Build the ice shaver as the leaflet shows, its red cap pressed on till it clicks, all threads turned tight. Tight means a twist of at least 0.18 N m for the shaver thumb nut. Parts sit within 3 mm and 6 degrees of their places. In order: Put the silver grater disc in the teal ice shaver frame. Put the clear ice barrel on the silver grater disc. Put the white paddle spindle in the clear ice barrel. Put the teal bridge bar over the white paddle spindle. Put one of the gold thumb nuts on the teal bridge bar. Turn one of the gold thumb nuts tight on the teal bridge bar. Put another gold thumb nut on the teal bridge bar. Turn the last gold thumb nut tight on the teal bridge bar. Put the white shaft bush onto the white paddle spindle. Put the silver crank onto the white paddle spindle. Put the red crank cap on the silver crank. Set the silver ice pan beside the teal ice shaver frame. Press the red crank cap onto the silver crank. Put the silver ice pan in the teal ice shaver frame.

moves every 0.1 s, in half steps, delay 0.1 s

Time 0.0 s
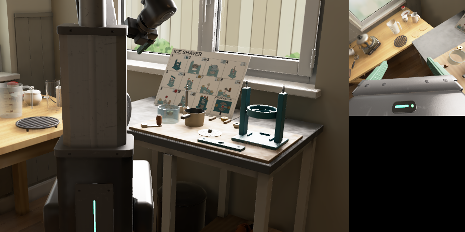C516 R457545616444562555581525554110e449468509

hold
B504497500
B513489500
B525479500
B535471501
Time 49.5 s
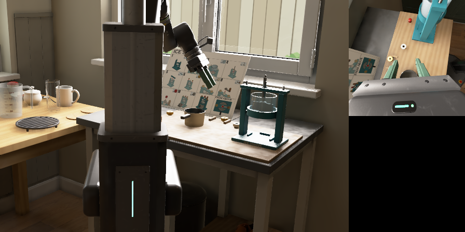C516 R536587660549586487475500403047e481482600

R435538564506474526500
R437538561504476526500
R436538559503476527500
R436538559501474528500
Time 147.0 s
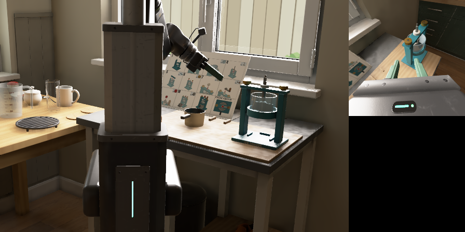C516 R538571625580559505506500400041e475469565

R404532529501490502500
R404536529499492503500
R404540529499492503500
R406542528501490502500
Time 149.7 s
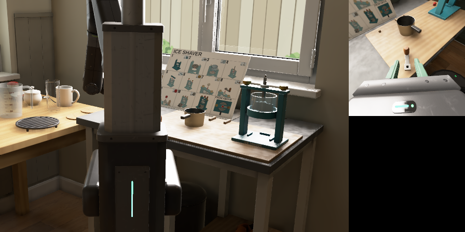C516 R473610647575562524530500405041e439490604

R518544506
R508538503
R504536498501500502500
R501532497
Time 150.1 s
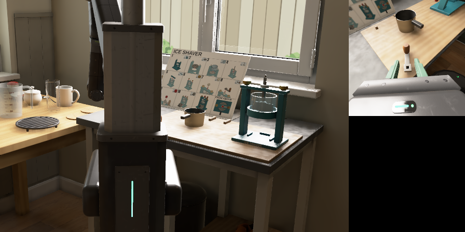C516 R476619648575562524530500405041e438497612

R501520497
hold
hold
R501498497500500500460
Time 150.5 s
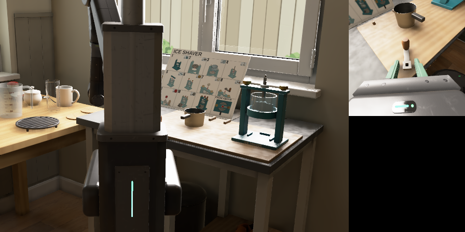C516 R476623648575562524530500405041e437499614

hold
hold
hold
hold
hold
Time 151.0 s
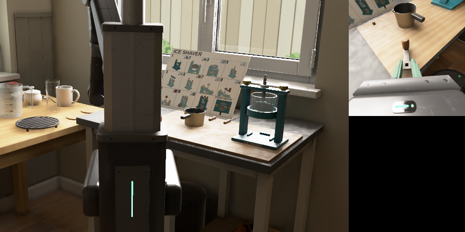C516 R476623648575562524530500405022e437499614

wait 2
R502476499
R508450494500502500500
R535436481500508500500
R562436468500516500500
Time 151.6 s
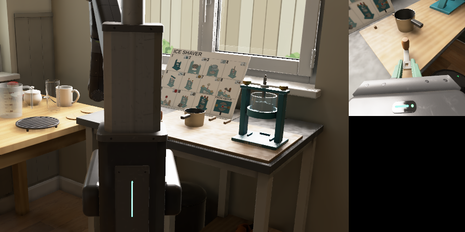C516 R479615646575562522528500404021e441492608

R582442457500520500500
R587446453499520498500
R589450452499522498500
R587450455501522497500
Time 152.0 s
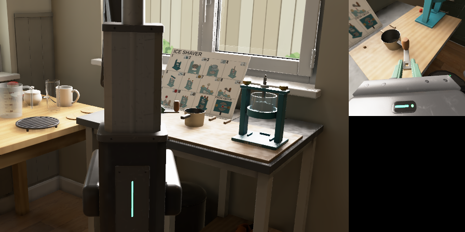C516 R497603637577563510513500401021e455482599

R587450455501522497500
R587450453500522500500
R587450453500522500500
R587450453501522497500
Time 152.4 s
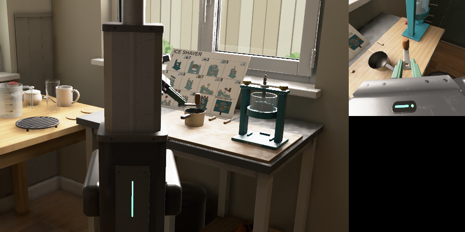C516 R516593628578563497496500400021e468476588

R587450455499522498500
R586450456499522498500
R587450460499522498500
R586448462499522498500
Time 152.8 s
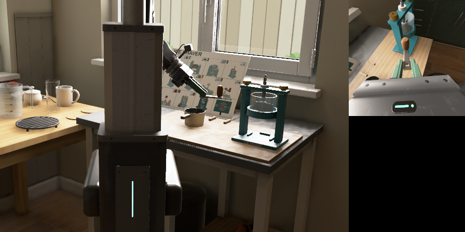C516 R535583618576563484480500402021e476472577

R588446468501522497500
R588446472501522497500
R590446478499522498500
R591444484499522498500
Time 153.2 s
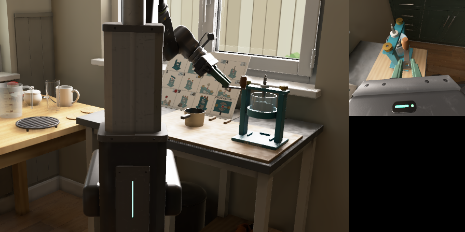C516 R554571612572563472464500407021e481471571

R591444495499522498500
R589444500499522498500
R590444504499520498500
R586452503499520498500
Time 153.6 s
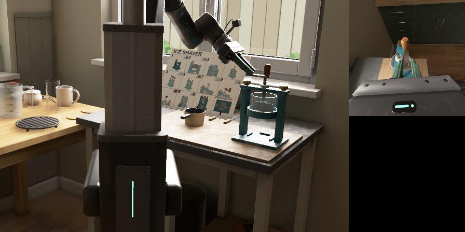C516 R573560611567563461450500414021e488472574

R560482503498514496500
R532514504498508496500
R510518502499502498500
hold
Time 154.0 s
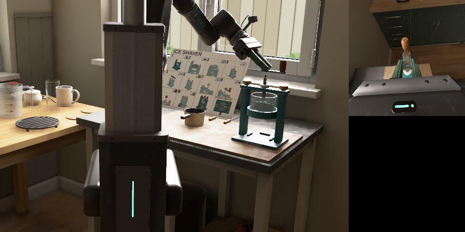C516 R582559612564562455443500418021e494475579

hold
hold
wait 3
R496498500
hold
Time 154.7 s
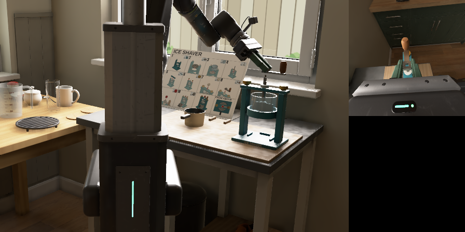C516 R582560612564562456444500417021e494475580

hold
hold
R497500499
R499502498
R499506498
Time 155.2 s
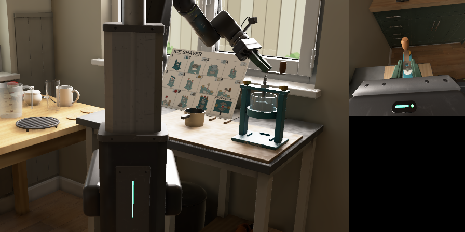C516 R582560612564562456444500417021e494475580

R499508498
R497510499
R497510497
R497510497
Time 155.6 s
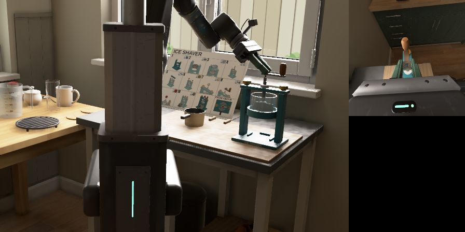C516 R582562612564562456444500417021e495476581

R497508499
R497508499
R497510499
R499510498
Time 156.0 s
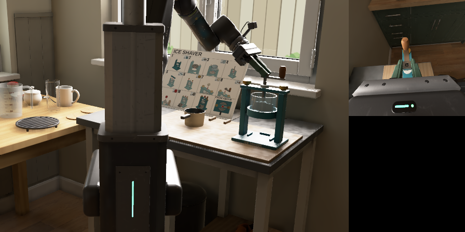C516 R582564612564562456444500417021e496476582

R499510498
R497510499
R497510499
hold
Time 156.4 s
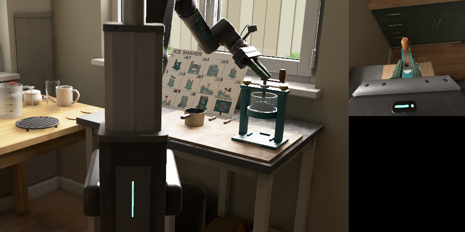C516 R582567612565562456444500417021e497477583

hold
hold
R499502498500500500515
hold
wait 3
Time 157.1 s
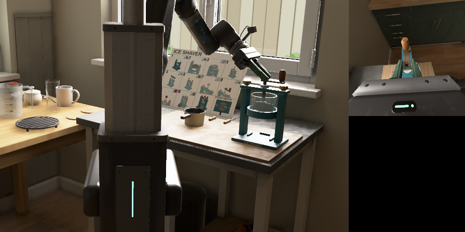C516 R582568612565562456444500417035e497477583

hold
hold
hold
hold
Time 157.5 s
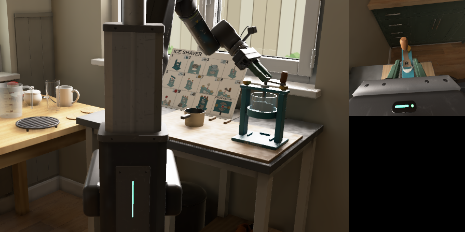C516 R583568612565562456444500417036e497477583

R494476502506498498506
R493454509512500493500
R507442521522508491500
R530446535532518493500
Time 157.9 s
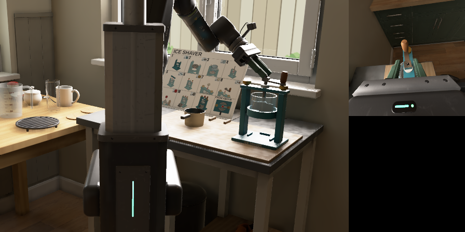C516 R582562613567562459443507418036e494475579

R555474544538532497500
R569510545538540504500
R562550539534542510500
R546576528530542516500
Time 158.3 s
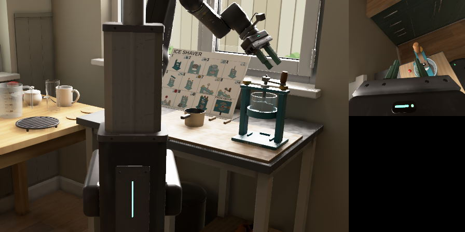C516 R594559623557573462425526439042e504481588

R530590520525542518500
R519596514519538520500
R511598511517536521500
R506598510516536522500
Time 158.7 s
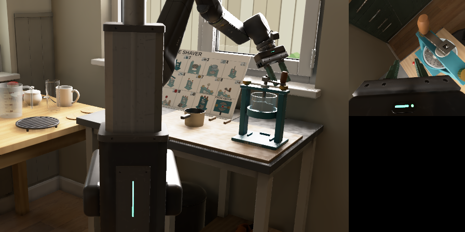C516 R601579627534586462408522468042e518492598

R506598508515534520500
R506600508515534520500
R504598505512532519500
R503594501508526518500
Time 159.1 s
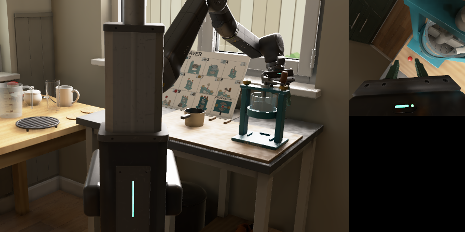C516 R602601629510593466401509496042e530505604

R500574494501516513500
R498550490499506507500
R497524493499502503500
hold
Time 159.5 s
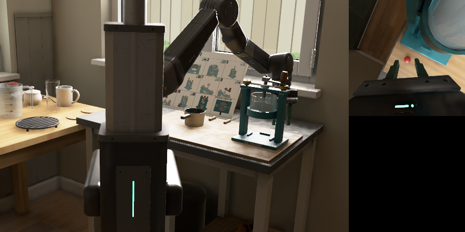C516 R602616629499594466400501506042e536513607

hold
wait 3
R498496496
hold
hold
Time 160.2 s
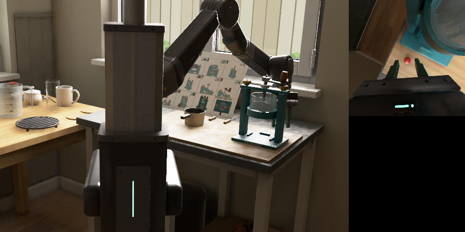C516 R603616628499594466400501506042e536512607

hold
R497514488501500502500
R495530478
R497538482
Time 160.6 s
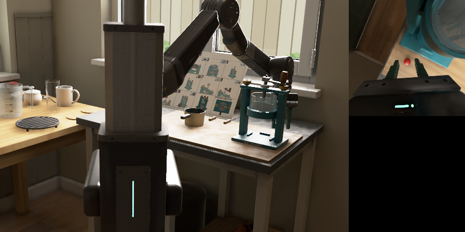C516 R602619626498594466400500506042e537513607

R497532493
R497518499
R497504499
hold
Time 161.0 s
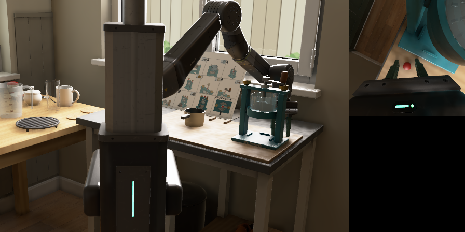C516 R602624625498594466400500506042e538515607

R499498498500500500460
R499498498500500500460
R499498498500500500460
hold
R497498499500500500479
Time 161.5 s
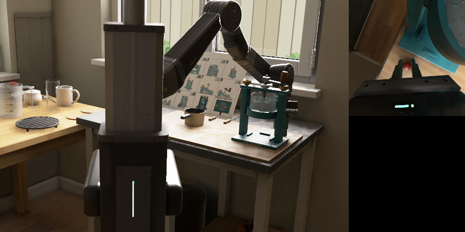C516 R602624625498594466400500506020e538515607

hold
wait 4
R499476498
R502450499501496497500
R508424503501484497500
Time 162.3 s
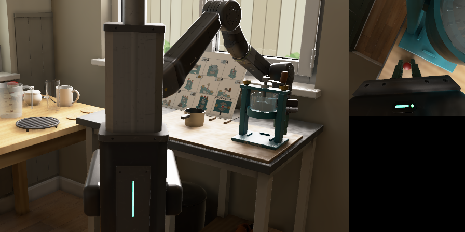C516 R603619626499594466400500505020e537513606

R514412507500470500500
R520404511498458501500
R522404510500450500500
R513402505500446500500
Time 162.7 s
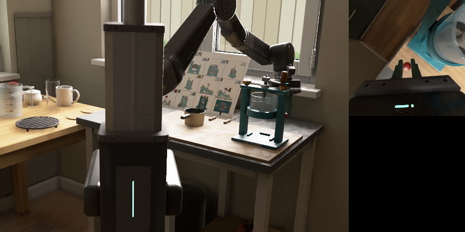C516 R607599628508594467403500476020e531504603

R500402496500444500500
R481406486500442500500
R468412476500442500500
R457420470500444500500
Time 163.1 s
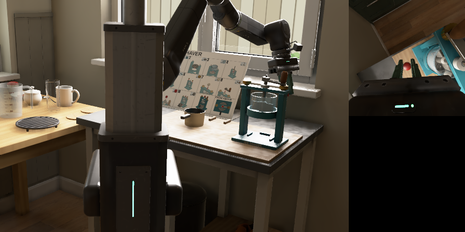C516 R604580626521594473422500438020e520491593

R449426465500448500500
R443430461500450500500
R442434459500450500500
R439436458500450500500
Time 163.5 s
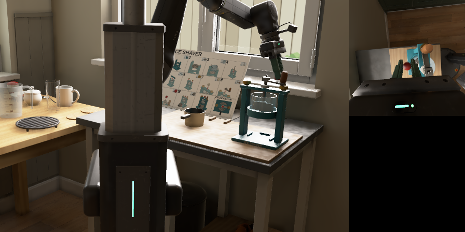C516 R594566619529594482447500415020e508480583

R443444461500452500500
R458476472501466502500
R477512486501482502500
R491518495
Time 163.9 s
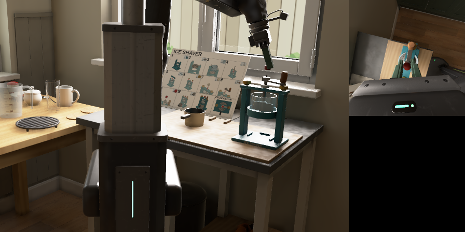C516 R584559612533594492474501403020e494472568

hold
R497500499500500500500
hold
R500500500
